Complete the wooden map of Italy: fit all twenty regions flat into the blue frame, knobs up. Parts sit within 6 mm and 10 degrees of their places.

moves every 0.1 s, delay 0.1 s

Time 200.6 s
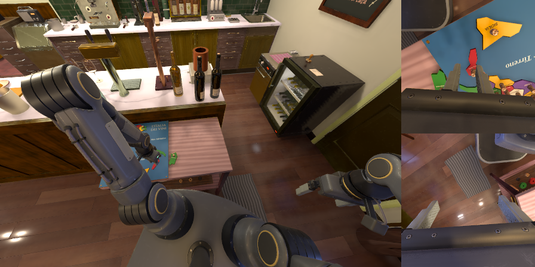C553 R600622274500600500404500528110e577540203 L439677331500600500407500537027e434543308

L546500530500501499500
L541501526
L531506520
L519510512
L510511507
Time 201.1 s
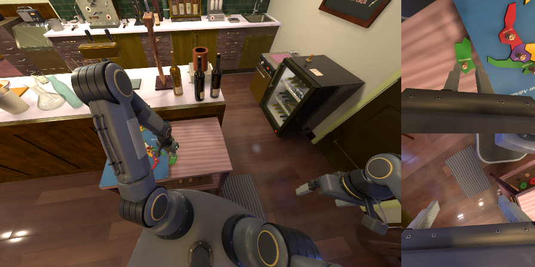C553 R600622274500600500404500528110e577540203 L459679344500600500408500538027e447546319

L503508502
L500504499
hold
L499500499
hold
hold
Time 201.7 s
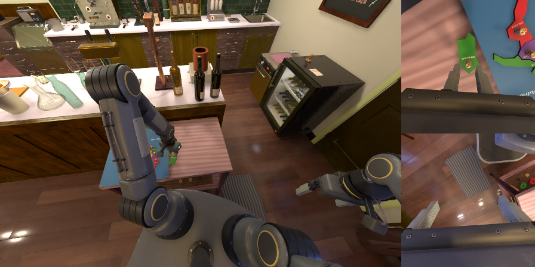C553 R600622274500600500404500528110e577540203 L460682345500600500408500538027e450549323

L500503500
L500506499
L499509499
L499510499
L500509500
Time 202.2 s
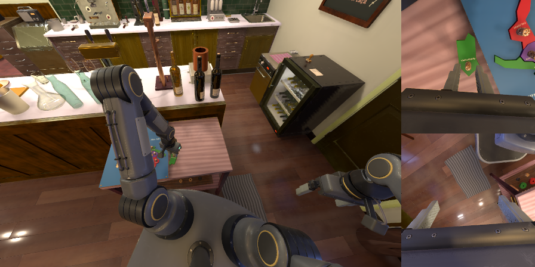C553 R600622274500600500404500528110e577540203 L460685345500600500408500538027e450551325

L500506499
hold
hold
L500500500500501500479
hold
hold
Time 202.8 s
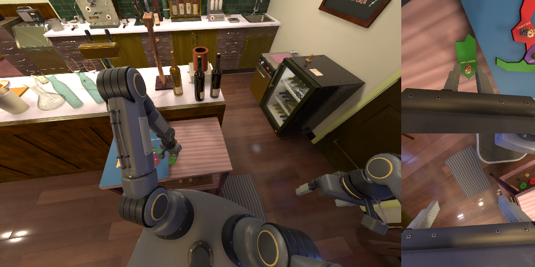C553 R600622274500600500404500528110e577540203 L460687345500600500408500539027e451553327

hold
hold
L499499499
hold
hold
hold
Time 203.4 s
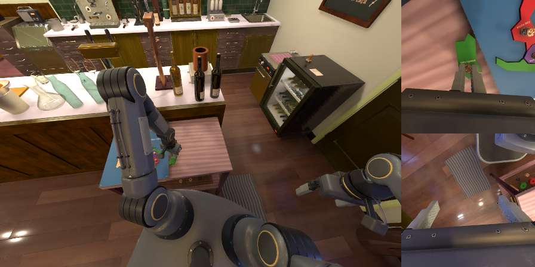C553 R600622274500600500404500528110e577540203 L460687345500600500408500539010e451553327

L500493499
L500486499
L497478499501499500500
L490474499
L476477498500498500500
L460483497499496500500
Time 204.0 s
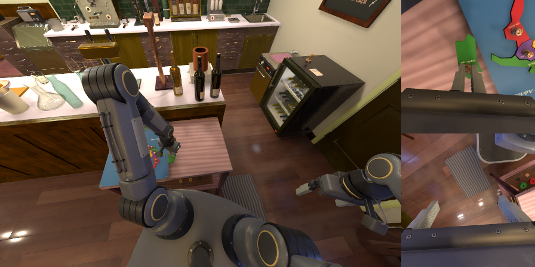C553 R600622274500600500404500528110e577540203 L459680345500600500408500539010e448547320

L444492496499494500500
L434497497500493500500
L430500496500493500500
L428500496500493501500
L426499495500493501500
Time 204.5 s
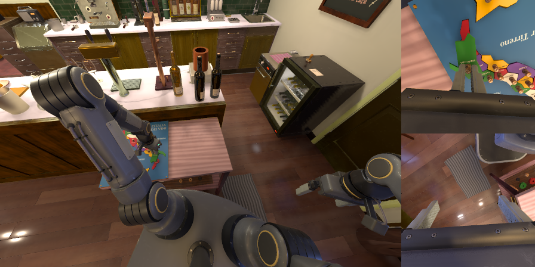C553 R600622274500600500404500528110e577540203 L432675344501600500404501530010e431546311

L428499496500493501500
L428499496500493500500
L431500496500494500500
L440502496501494500500
L450504496501495501500
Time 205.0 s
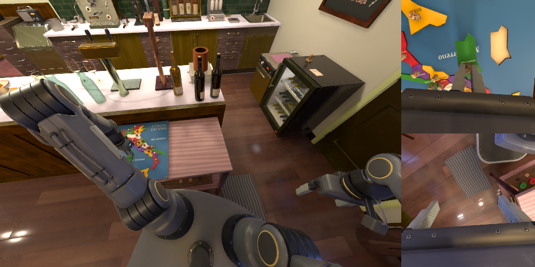C553 R600622274500600500404500528110e577540203 L395675342501600499402501518010e417551306

L469511497500497501500
L484516499
L495517500
L499512500
L501507499
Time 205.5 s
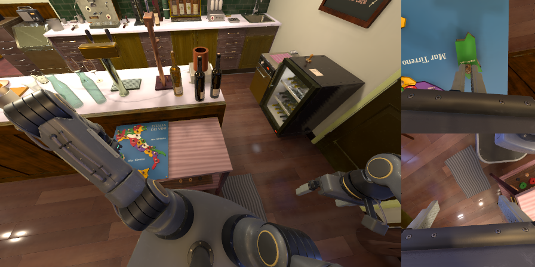C553 R600622274500600500404500528110e577540203 L380681341500600500401500513010e409558308

L501502499
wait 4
L501499500
hold
hold
L501499499
hold
hold
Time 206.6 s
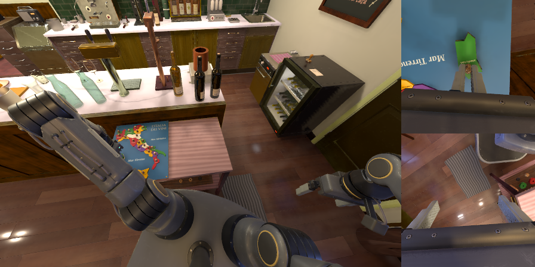C553 R600622274500600500404500528110e577540203 L380683341500600500401500513010e409559309

L500500499
L500502499
L500503499
L500504500
L500503500
L501502500
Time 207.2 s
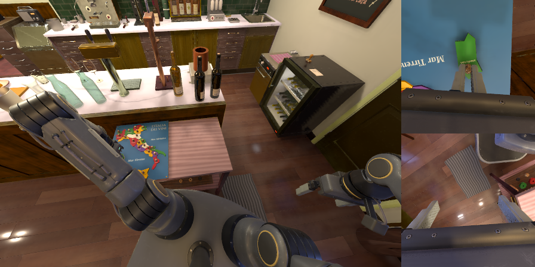C553 R600622274500600500404500528110e577540203 L380684341500600500401500513010e408560309

L501501499
hold
hold
hold
L500499499500499500510
L500499499500499500509
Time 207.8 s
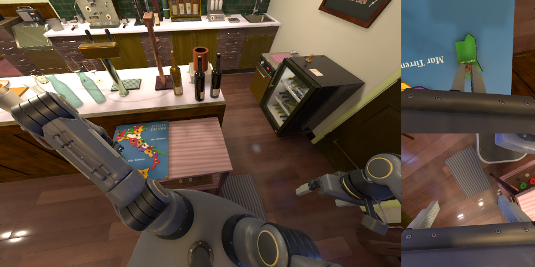C553 R600622274500600500404500528110e577540203 L380685341500600500401500513010e408560309

hold
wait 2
L501499500
L501498500
L500495500
L502487497
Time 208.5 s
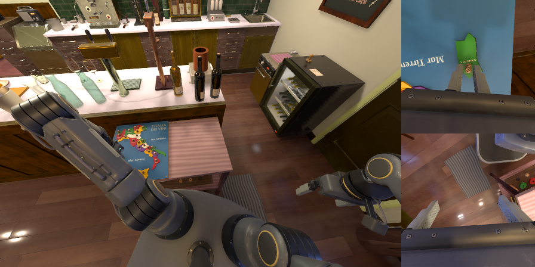C553 R600622274500600500404500528110e577540203 L380685341500600500401500512019e408560309

L505476495
L513464488
L523455479
L531450472500500500521
L534447468
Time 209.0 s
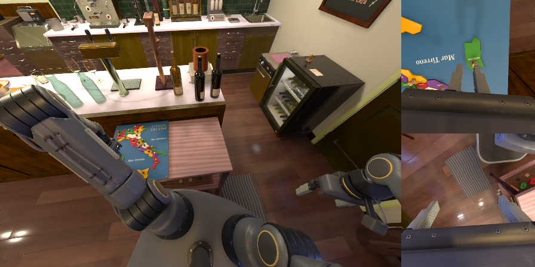C553 R600622274500600500404500528110e577540203 L385672337500600500401500512019e415550301

L531452471
L524459478
L515470486
L507482493
L503492497
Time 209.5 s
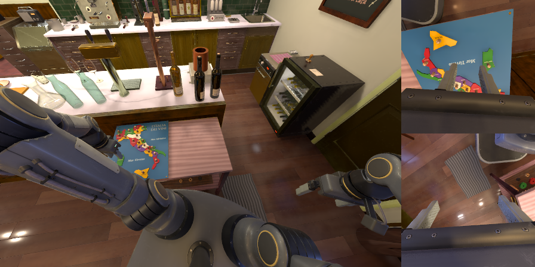C553 R600622274500600500404500528110e577540203 L398650325499600500401499512040e430535280

hold
hold
hold
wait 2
L499500500
hold
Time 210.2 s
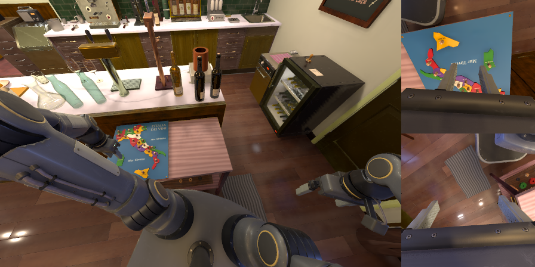C553 R600622274500600500404500528110e577540203 L399648324500600500401500512040e431534278

hold
hold
hold
hold
hold
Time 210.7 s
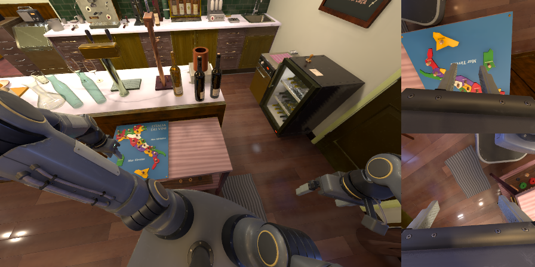C553 R600622274500600500404500528110e577540203 L399648324500600500401500512040e431534279

hold
hold
hold
hold
hold
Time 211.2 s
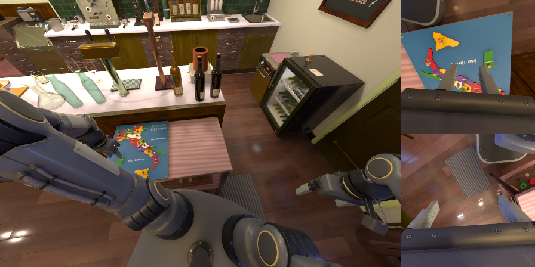C553 R600622274500600500404500528110e577540203 L399648324500600500401500512040e431534279

done
